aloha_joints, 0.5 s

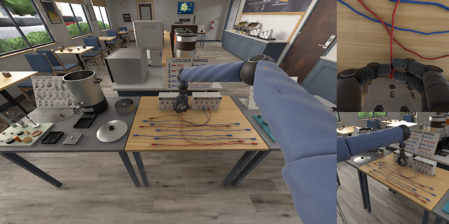R joints 96 17 -117 68 -67 12 52, 958 -111 35, 5 0 -100, -1 100 0, 2, tips 0 -15 159, 15 7 161, -15 11 161. Torso joints 685. Base. Camera 144 -4 710, 77 0 -64, 0 -100 0
[1.683, 0.294, -2.041, 1.186, -1.164, 0.212, 0.913, 0.01, 0.000, -0.015, 0.159, 0.015, 0.007, 0.161, -0.015, 0.011, 0.161, 0.685, 0.000, 0.000, 0.000]

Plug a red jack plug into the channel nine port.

[1.680, 0.272, -2.044, 1.138, -1.168, 0.230, 0.890, 0.00, 0.000, 0.002, 0.148, 0.015, -0.007, 0.152, -0.015, -0.004, 0.152, 0.685, 0.000, 0.000, 0.000]
